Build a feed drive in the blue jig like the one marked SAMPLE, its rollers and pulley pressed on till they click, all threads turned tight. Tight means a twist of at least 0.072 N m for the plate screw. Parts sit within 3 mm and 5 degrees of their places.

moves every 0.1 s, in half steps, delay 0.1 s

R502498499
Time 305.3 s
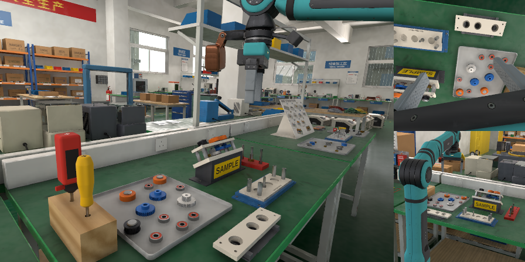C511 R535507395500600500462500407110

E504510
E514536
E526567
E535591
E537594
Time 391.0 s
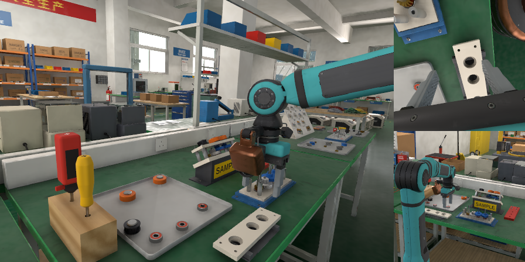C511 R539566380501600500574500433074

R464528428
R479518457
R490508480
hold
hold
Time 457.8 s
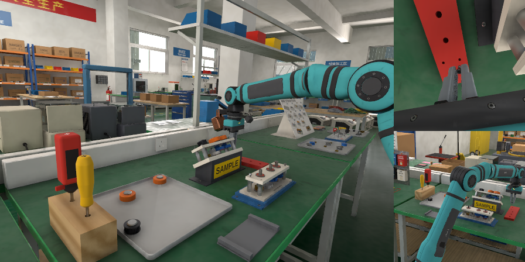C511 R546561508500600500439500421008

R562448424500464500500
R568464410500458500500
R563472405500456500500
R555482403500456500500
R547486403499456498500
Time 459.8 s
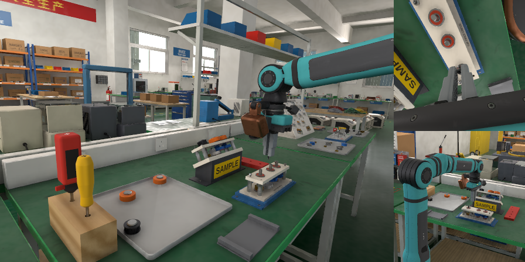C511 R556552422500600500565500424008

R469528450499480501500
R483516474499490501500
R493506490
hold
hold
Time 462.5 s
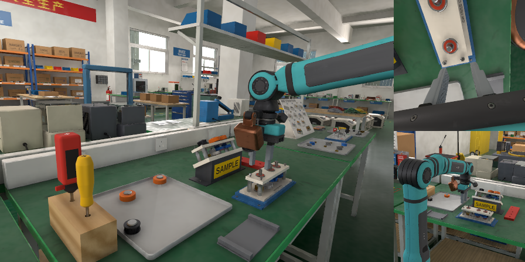C511 R545554415500600500574500433038

R396504534
R388512537
R385516537
R386520538
R386522538
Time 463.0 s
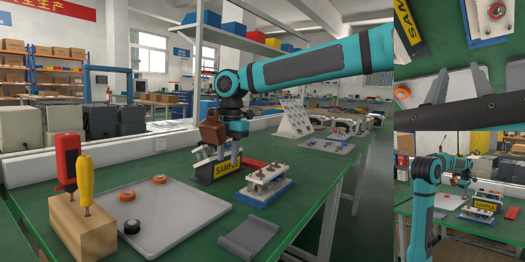C511 R520557424500600499574499433038

R386524538
R386526535
R386530535
R389532535
R389532535
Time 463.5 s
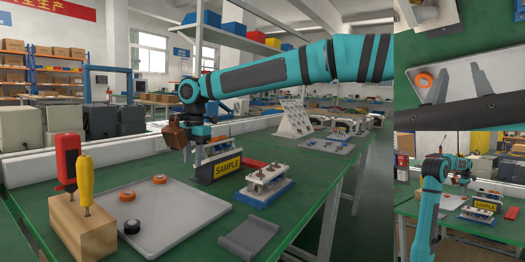C511 R490564433500600499574499433038

R392532536
R398532533
R421526526
R445516517
R474504507
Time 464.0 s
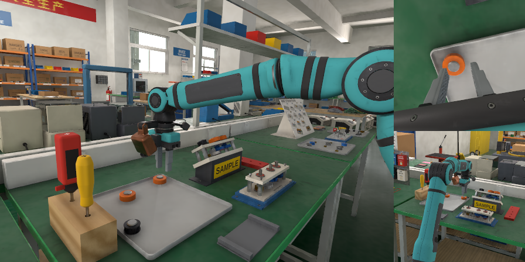C511 R472570440500600499574499433038

R490500501
hold
hold
hold
R501512499
R501526499
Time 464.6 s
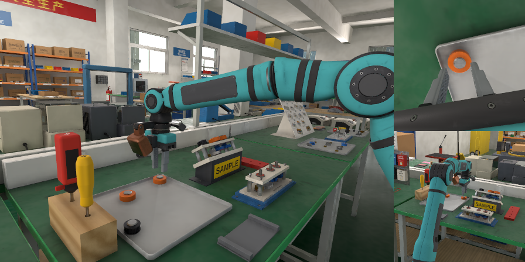C511 R471571440500600500574500433038

R501532499
R501528499
R503518497
R501512499
hold
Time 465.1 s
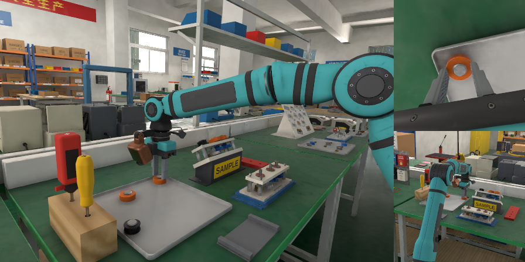C511 R471578440500600500574500433038

R500500497
R500498497500500500462
hold
hold
hold
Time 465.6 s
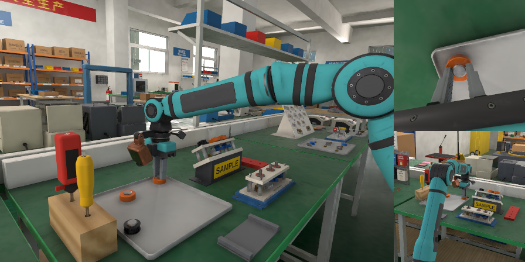C511 R471578440500600500574500433023

R503494497
R503476497
R506454497
R519438491
R539438481
R568446468
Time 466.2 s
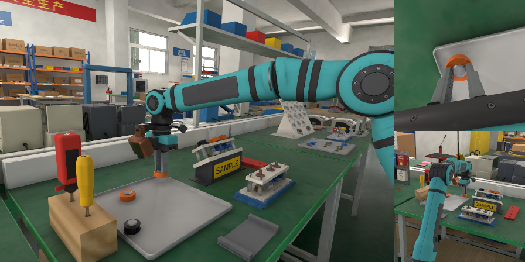C511 R475568438500600500574500433023

R593456462
R608462459
R614466462
R616468468
R616468474
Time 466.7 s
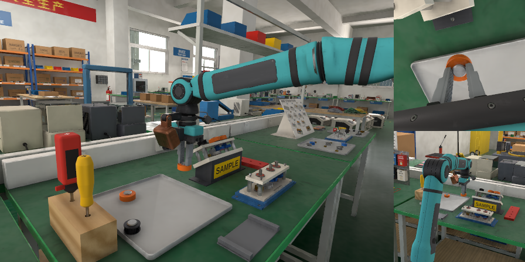C511 R500560430499600500574500433022

R616466479
R618466485
R619466492
R621466496
R619466503
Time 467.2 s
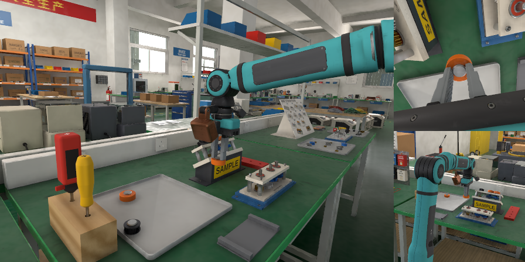C511 R527553428499600499574500433022

R618468509
R618476515
R619486519
R615500523
R606510525
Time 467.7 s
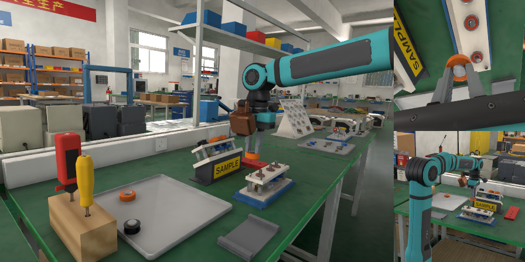C511 R554550432499600499574500433022

R582514523
R557510519
R529504511
R511500503501500499500
hold
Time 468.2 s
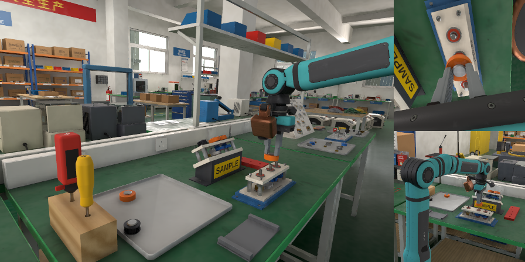C511 R564552435500600500574500433022

hold
hold
R503510497
R503522497
R501526499
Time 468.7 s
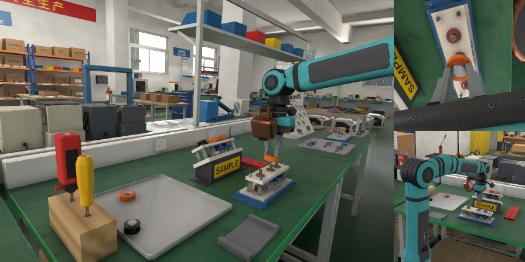C511 R564554435500600500574500433022

R501520499
R501516499
R501520499
R501522499
R500524497
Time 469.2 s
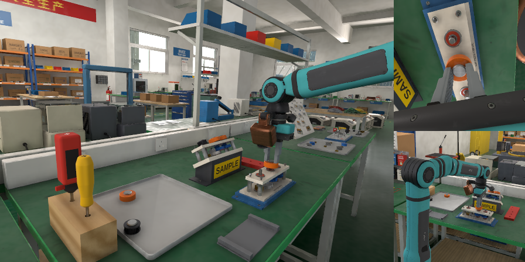C511 R564560435500600500574500433022

R500520497
R500524497
R501524499
R501524499
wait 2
R501510499
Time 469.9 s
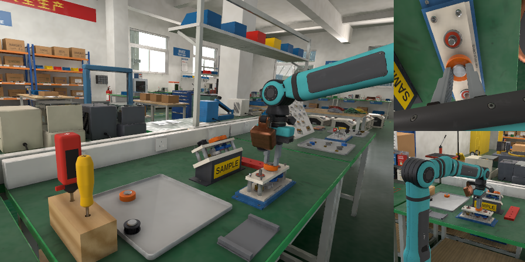C511 R564561435500600500574500433022

R501500499500500500510
R503498497
R503498497500500500500
hold
R501494499
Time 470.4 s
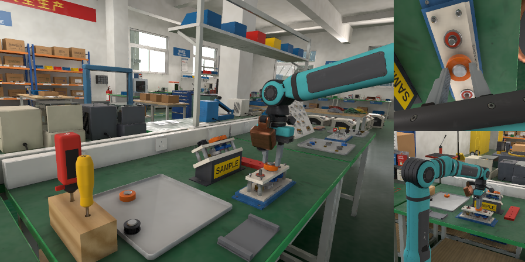C511 R564561435500600500574500433033

R500474497
R496454496500500500505
R476446492
R453456486
R419474479
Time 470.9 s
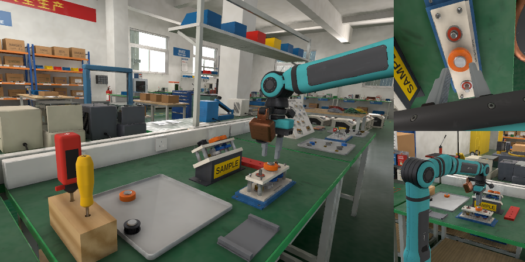C511 R559552434500600500574500433036

R394490472
R380504468
R377510468
R377516468
R377518468
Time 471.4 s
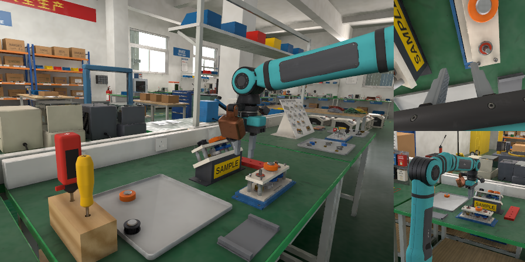C511 R534553428501600500574500433037

R377520468
R377522468
R378522470
R378522470
R378522470
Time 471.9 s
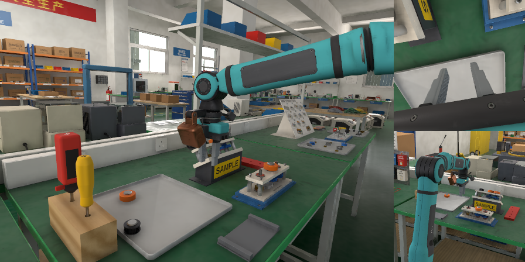C511 R505559421501600500574500433037

R378524470
R378524470
R378524470
R378524470
R380526468
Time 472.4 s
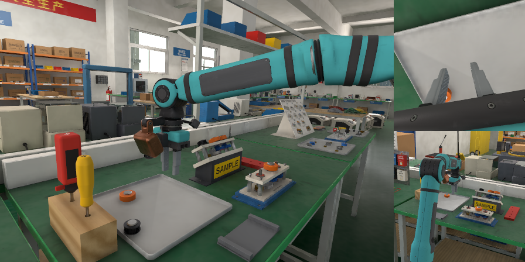C511 R476565415501600500574500433037

R383526469
R390526473
R412520480
R440514484
R471504491
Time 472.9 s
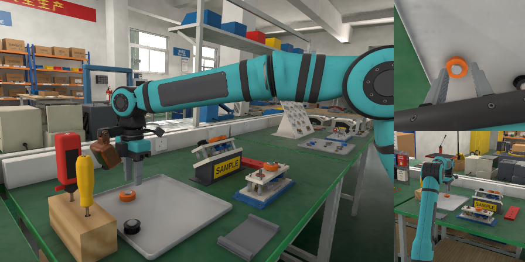C511 R453571409500600500574500433037

hold
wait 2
R501498499
hold
R501504499
R500518500
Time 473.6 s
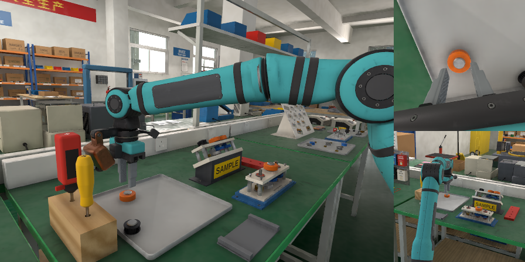C511 R452571408500600500574500433037

R500530500
R501532499
R504524499
R503514500
hold
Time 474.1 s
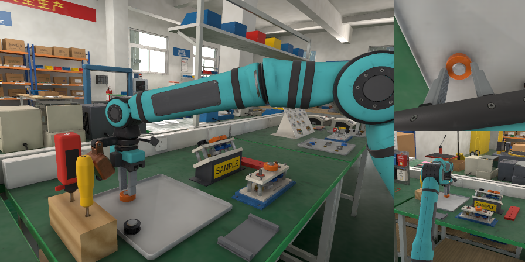C511 R452578409500600500574500433037

R500502500
R501498499
R501498499500500500462
hold
hold
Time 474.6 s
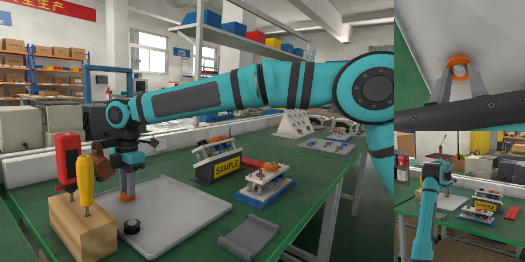C511 R452578409500600500574500433022

hold
R503484500
R504462499
R518446502
R542442511
R571452519
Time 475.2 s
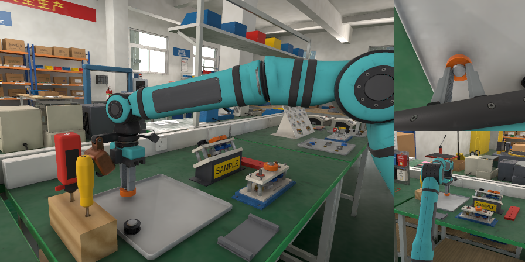C511 R455571409500600500574500433022

R596460529
R613468533
R620470535
R620470535
R620470535
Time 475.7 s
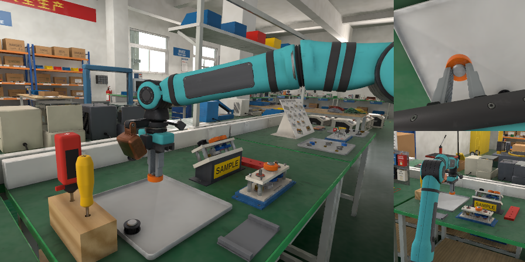C511 R479563417499600500574500433022

R619472533
R621472533
R621472533
R621470533
R619470533
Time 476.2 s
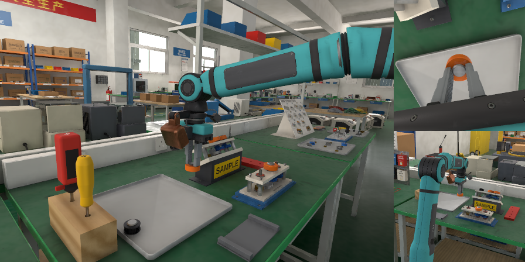C511 R504558424499600500574500433022

R619470533
R619472533
R620470535
R620472535
R620472535
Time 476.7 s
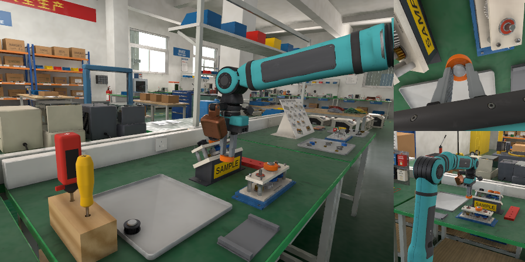C511 R532552432499600500574500433022

R620476535
R621482533
R619494533
R616510533
R598520528
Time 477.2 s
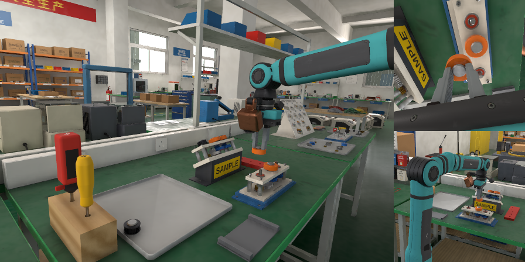C511 R559548440499600500574500433022

R574520520
R545512511
hold
R506500500
hold
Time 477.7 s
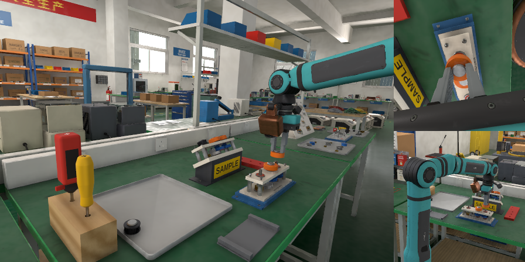C511 R572552444500600500574500433022

hold
R501510499
R501522499
R501526499
R500520497
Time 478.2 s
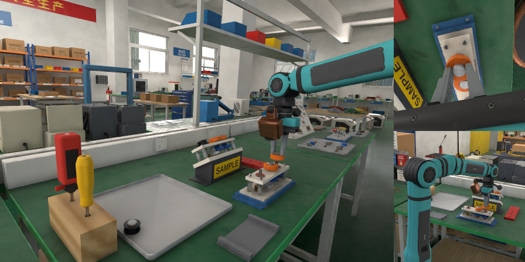C511 R572556445500600500574500433022

R502518496
R502520496
R501522499
R501522499
R501520499
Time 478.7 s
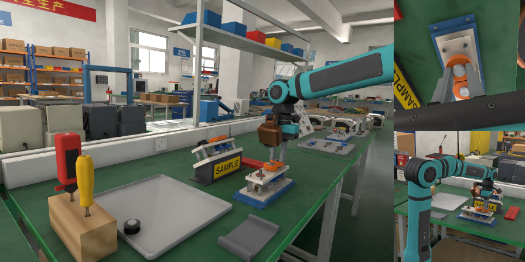C511 R572560444500600500574500433022

R500524497
R501524499
R501524499
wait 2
R501512499
R501502499500500500510
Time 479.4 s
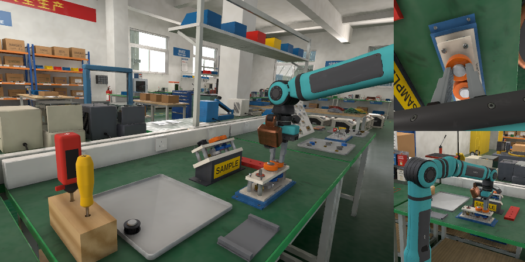C511 R572561444500600500574500433022

R503500497
R503498497
hold
R502494496
R502474496
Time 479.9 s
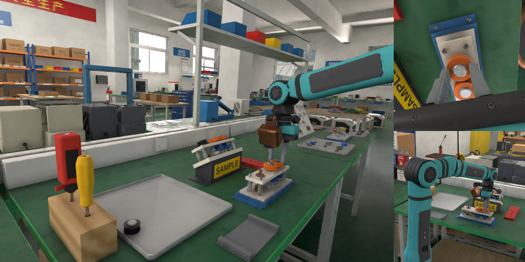C511 R572561444500600500574500433032

R496452493500500500505
R478442482500496500500
R455448468500492500500
R427464448500488500500
R409474434500484500500
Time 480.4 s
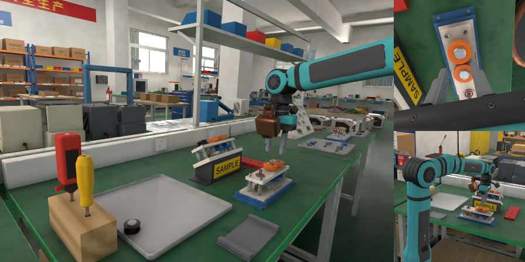C511 R565550439500600500577500436037

R397482427500482500500
R394484426500482500500
R393486425498482501500
R393488423498482501500
R395490423498482501500
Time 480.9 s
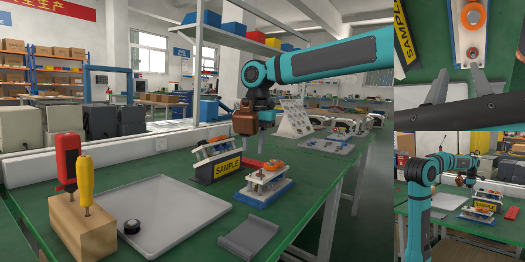C511 R538547421501600500586500449037

R393490425499482503500
R393492425499482503500
R391492424499482503500
R393496424498482501500
R392496424498482501500
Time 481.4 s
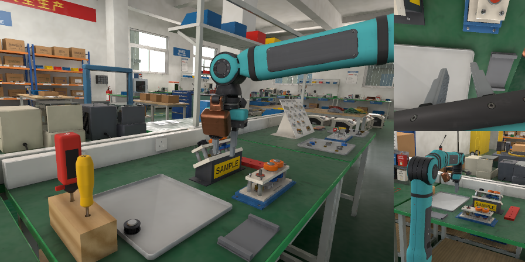C511 R513546404500600500592500462037

R393498424500482500500
R394498423500482500500
R394500424499480503500
R393502426499480503500
R393504427499482502500
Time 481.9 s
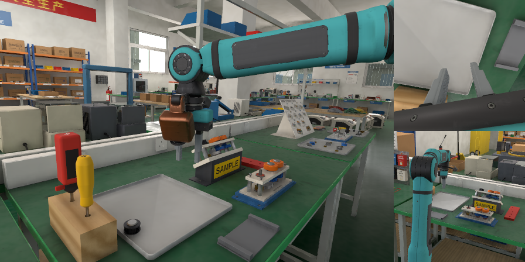C511 R488546387500600500597500476037

R394506426500482500500
R397508427498482500500
R405514432498484502500
R427532450498488502500
R455554468500492502500
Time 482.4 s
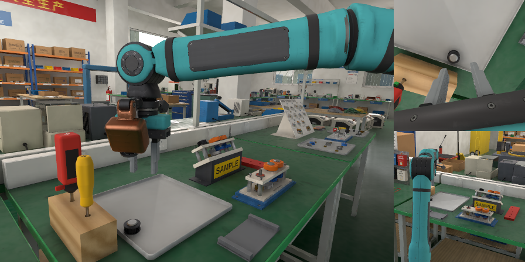C511 R467551372500600500599500488037

R480584486
R493600495
R500590500
R502564500
R504530500
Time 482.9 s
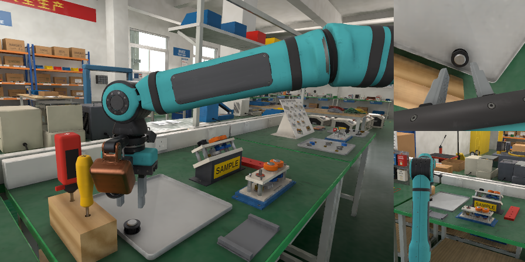C511 R465570371500600500599500489037

R502510500
hold
hold
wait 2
R504498502
hold
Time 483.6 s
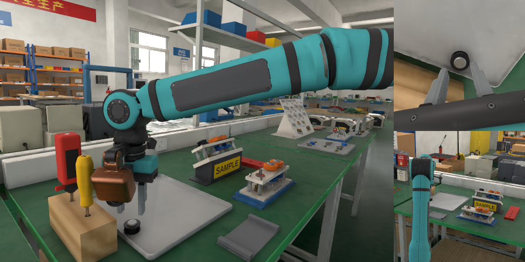C511 R465571371500600500599500489037

hold
R502496502
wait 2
R502512500
R502526500
R502532500
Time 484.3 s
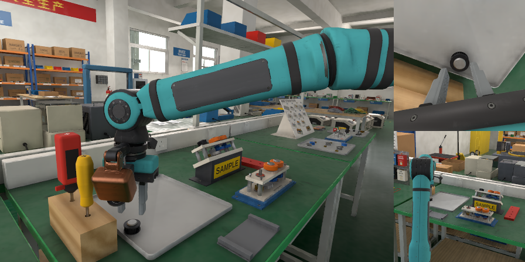C511 R465573371500600500599500489037

R502528500
R502520500
R502512500
hold
hold
